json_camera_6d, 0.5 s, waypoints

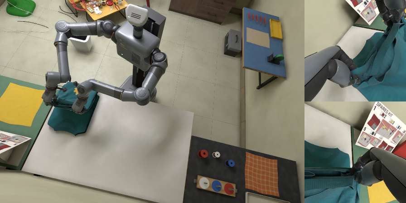R -671 1 1172, -7 32 95, -66 70 -28, 0, tips 10 49 121, 24 56 124, 6 69 124, -13 55 119. L -498 50 1178, -9 31 95, 55 -78 30, 3, tips 14 -34 125, 24 -51 125, 6 -54 126, -13 -48 121. Base. Camera 1324, 13 -38 -92
{"right": {"position": [-0.671, 0.001, 1.172], "rotation": [0.748, 0.643, -0.165, -0.660, 0.696, -0.281], "gripper": 0.000, "thumb": [0.010, 0.049, 0.121], "index": [0.024, 0.056, 0.124], "middle": [0.006, 0.069, 0.124], "ring": [-0.013, 0.055, 0.119]}, "left": {"position": [-0.498, 0.050, 1.178], "rotation": [-0.829, -0.550, 0.099, 0.552, -0.777, 0.303], "gripper": 0.003, "thumb": [0.014, -0.034, 0.125], "index": [0.024, -0.051, 0.125], "middle": [0.006, -0.054, 0.126], "ring": [-0.013, -0.048, 0.121]}, "base": [0.000, 0.000, 0.000]}

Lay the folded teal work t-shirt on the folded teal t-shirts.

{"right": {"position": [-0.689, 0.066, 1.196], "rotation": [0.748, 0.641, -0.169, -0.662, 0.706, -0.251], "gripper": 0.000, "thumb": [0.023, 0.082, 0.100], "index": [0.023, 0.035, 0.114], "middle": [0.006, 0.059, 0.120], "ring": [-0.014, 0.054, 0.119]}, "left": {"position": [-0.516, 0.114, 1.201], "rotation": [-0.828, -0.553, 0.096, 0.556, -0.785, 0.273], "gripper": 0.000, "thumb": [0.019, -0.061, 0.116], "index": [0.023, -0.037, 0.119], "middle": [0.006, -0.045, 0.122], "ring": [-0.013, -0.048, 0.121]}, "base": [0.000, 0.000, 0.000]}
